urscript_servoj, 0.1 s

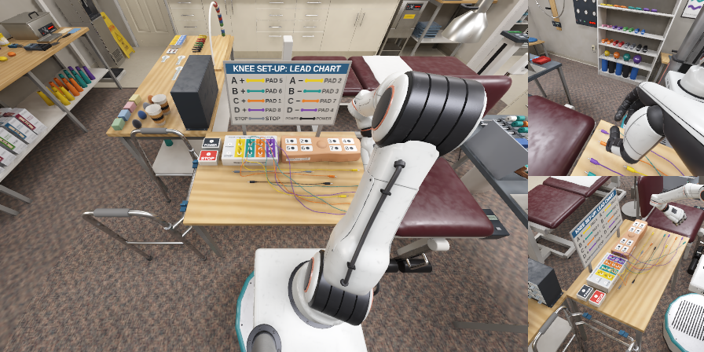R joints 19 26 101 -66 102 148, 448 -322 216, 3 -45 -89, -100 -5 -1, 3, tips 24 49 155, 26 84 157, 9 61 105, -14 57 94, -30 55 85. Torso joints 520. Base. Head 0 54. Camera 14 156 816, 58 0 -81, 0 -100 0
servoj([0.3384, 0.4451, 1.7584, -1.1540, 1.7847, 2.5825])
rq_move(250)
set_thumb([0.024, 0.049, 0.155])
set_index([0.026, 0.084, 0.157])
set_middle([0.009, 0.061, 0.105])
set_ring([-0.014, 0.057, 0.094])
set_little([-0.030, 0.055, 0.085])
set_torso([0.520])
set_base([0.000, 0.000, 0.0000])
set_head([0.0012, 0.9510])

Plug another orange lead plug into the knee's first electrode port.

servoj([0.3372, 0.4401, 1.7579, -1.1559, 1.7914, 2.5761])
rq_move(249)
set_index([0.025, 0.084, 0.157])
set_middle([0.009, 0.062, 0.105])
set_torso([0.495])
